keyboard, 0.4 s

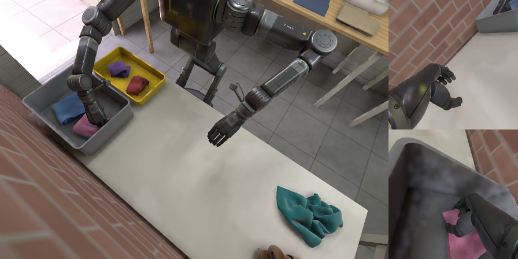R -386 870 442, -4 100 8, 44 9 -89, 20, tips 15 23 124, 15 73 125, 6 43 74, -10 40 66, -21 39 59. L 146 720 316, -16 98 -12, 79 20 58, 50, tips 15 -15 124, 21 -79 125, 4 -80 126, -13 -79 121, -27 -82 109. Base. Camera 892, 6 90 42, 100 -7 0

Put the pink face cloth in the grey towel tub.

R> w1 q1 x20 thumb 2 22 -7 index 2 -20 -6 middle 0 0 -3 ring 0 0 -3 little 0 0 -2
